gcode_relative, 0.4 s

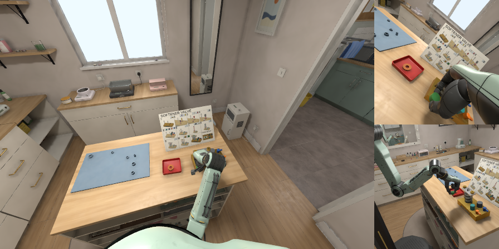R 396 -329 131, 0 0 -100, 96 -27 0, 10, tips 20 36 148, 21 77 150, 8 54 76, -14 51 68. Camera 67 -45 860, 63 -40 -67, -54 -84 -1

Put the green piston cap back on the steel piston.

G91 G1 X41.9 Y-61.8 Z49.3 A0.2 B-0.2 C-1.6 S0.0
